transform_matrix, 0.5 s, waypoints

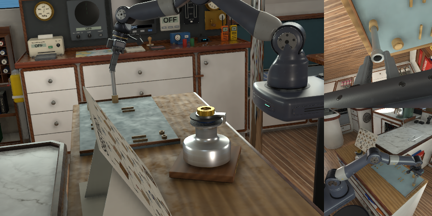R 682 -344 1024, 34 1 -94, -1 100 0, 25. Base. Camera 770 1362 1368, -16 -94 -30, -98 19 -6
matrix: -0.940 -0.015 0.341 0.682 -0.014 1.000 0.005 -0.344 -0.341 0.001 -0.940 1.024; gripper: 0.025
base: 0.000 0.000 0.000

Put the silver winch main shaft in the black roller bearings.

matrix: -0.940 -0.015 0.342 0.680 -0.014 1.000 0.005 -0.340 -0.342 0.000 -0.940 1.065; gripper: 0.000
